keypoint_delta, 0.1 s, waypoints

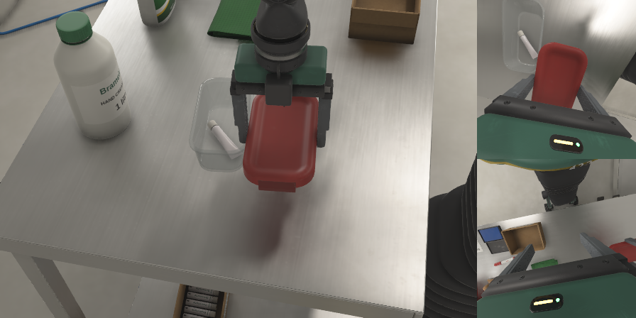R 229 509 809, 0 100 0, -19 0 -98, 110. L 25 641 571, 1 100 0, 99 -1 -13, 97. Base. Camera 748, -4 77 64, 100 6 0

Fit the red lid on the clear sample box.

R501500500 L478500522493501498504499505 B500500500
